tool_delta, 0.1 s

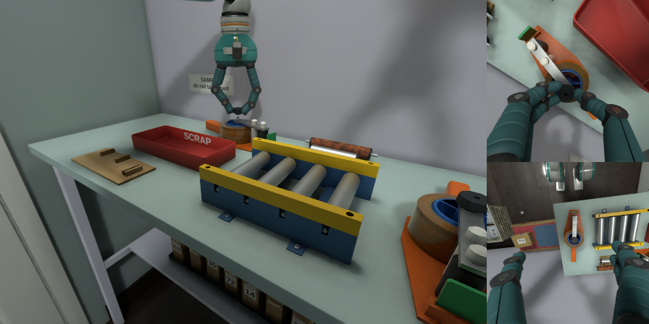R 218 -78 138, 0 100 -1, -79 0 61, 126, tips 0 -75 146, 12 74 147, -12 74 147. L -15 111 534, 1 100 0, -100 1 -2, 17, tips 0 16 145, 12 -17 147, -12 -17 147. Base. Camera 190, 0 42 91, 100 0 0

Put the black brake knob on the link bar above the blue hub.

L501501502501501500485t500485494i500511496m500512496 B500500500
